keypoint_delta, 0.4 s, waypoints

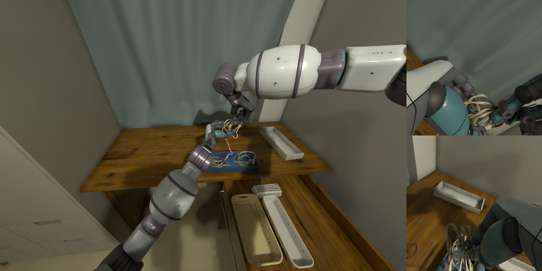R 170 338 594, -11 97 21, 99 8 13, 0, tips 18 50 153, 25 62 154, 9 56 79. L 128 376 595, 87 5 49, 49 0 -87, 50, tips 22 -23 153, 30 -93 155, 6 -94 154. Base. Head 0 36. Camera 751, 0 58 81, 100 0 0

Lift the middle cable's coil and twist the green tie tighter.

R500500500t507531486i505474487m500499500 L500500500488499521511500479t500486500i500513500m500513500 B500500500
